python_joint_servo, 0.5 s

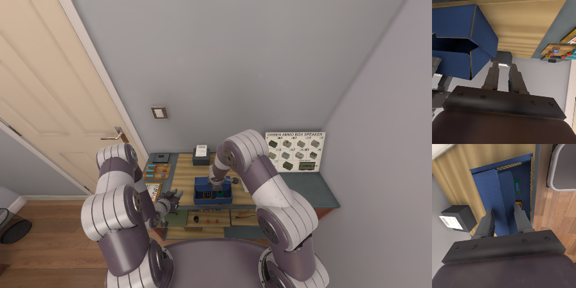R joints -31 33 20 107 -64 9 1, 437 0 152, 30 1 -95, -95 -5 -30, 42. L joints 24 38 41 127 -34 -76 -18, 393 203 143, 78 -25 -57, 30 95 0, 24. Torso joints 805. Base. Camera 25 2 864, 72 0 -70, 0 -100 0
right.servo_j([-0.541, 0.575, 0.356, 1.864, -1.120, 0.164, 0.015])
right.gripper.move(0.042)
left.servo_j([0.415, 0.662, 0.719, 2.222, -0.591, -1.333, -0.306])
left.gripper.move(0.024)
torso.move(0.805)
base.move(0.000, 0.000, 0.000)

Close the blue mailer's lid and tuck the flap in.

right.servo_j([-0.652, 0.113, 1.307, 1.391, -2.001, 0.350, 0.979])
right.gripper.move(0.041)
left.servo_j([0.413, 0.660, 0.716, 2.222, -0.589, -1.330, -0.303])
